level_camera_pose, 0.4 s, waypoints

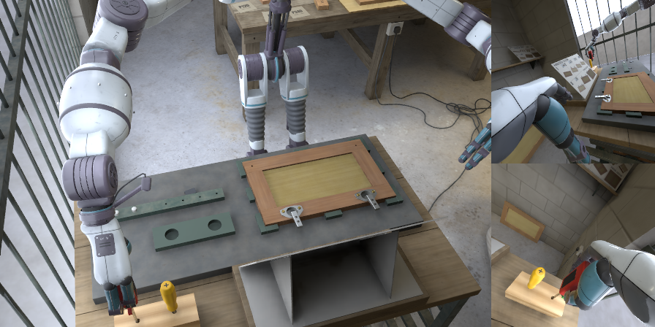R -249 857 462, -1 100 -1, 21 0 -98, 36, tips 22 29 153, 30 85 154, 6 87 154. L 626 887 891, -42 91 -7, 59 33 74, 119, tips 21 14 152, 30 -130 154, 6 -130 154. Base. Camera 1078, 0 72 69, 100 0 0
R438714365499600499521500402036t500500500i500500500m500500500 L657722473458591493559533574119t500500500i500500500m500500500 B500500500

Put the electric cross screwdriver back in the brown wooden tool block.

R438716365501600500521500402021t502527493i500483495m500490497 L656722473
